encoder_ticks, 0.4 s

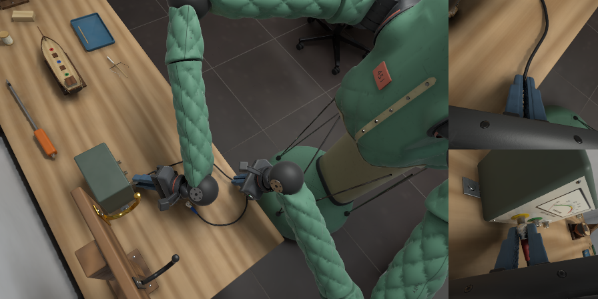R joints 92 12 -122 100 -151 99 58, 834 3 38, 81 -44 -38, 16 -45 88, 14. L joints 26 39 -46 139 -143 89 25, 545 67 38, 39 -36 -85, -68 -73 0, 4. Torso joints 621. Camera 764 326 897, -22 -39 -90, -96 26 12
3092,2190,658,3183,329,3174,2713,14,2344,2488,1523,3630,426,3061,2334,4,621

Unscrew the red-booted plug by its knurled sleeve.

3080,2243,707,3224,353,3105,2755,0,2343,2488,1522,3630,424,3060,2333,0,622
